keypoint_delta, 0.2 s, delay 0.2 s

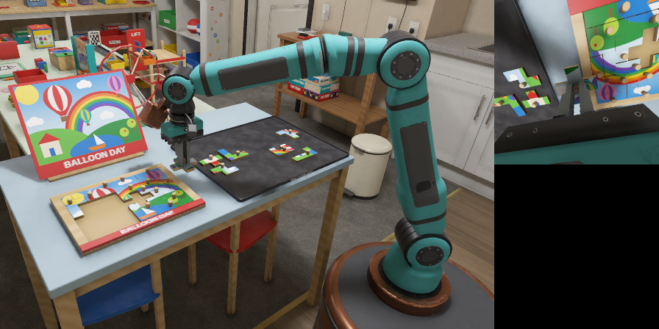R -153 561 970, 0 100 1, -78 1 -63, 11. Camera 1422, 3 50 86, 100 -6 0

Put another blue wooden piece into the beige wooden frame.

R408503397490500492507499506
